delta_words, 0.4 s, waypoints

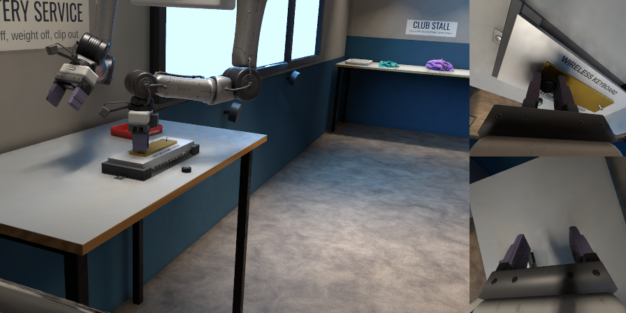R -443 250 1333, -32 76 -56, -87 0 49, 70. L -247 373 1381, 0 100 0, 0 0 100, 25. Base. Camera 442, 1 27 96, 100 -5 0

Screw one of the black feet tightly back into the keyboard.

R right 0 L down 2 cw 6 close 24 B500500500
